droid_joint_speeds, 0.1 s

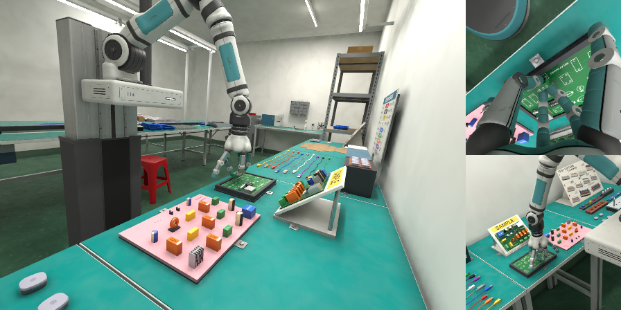R joints -20 46 113 0 20 20, 495 155 36, 0 0 -100, 100 0 0, 11, tips 0 -14 146, 98 -32 140, 8 11 147, -8 11 146, -97 -32 141. Torso joints 781. Base. Camera 850 -523 275, -47 86 -22, 86 50 9

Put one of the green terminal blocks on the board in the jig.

[0.00, 0.00, 0.00, 0.00, 0.00, 0.00, 1.00, 0.000, 0.000, 0.000, 0.000, 0.000, 0.000, 0.000, 0.000, 0.000, 0.000, 0.000, 0.000, 0.000, 0.000, 0.000, 0.000, 0.000, 0.000, 0.00]
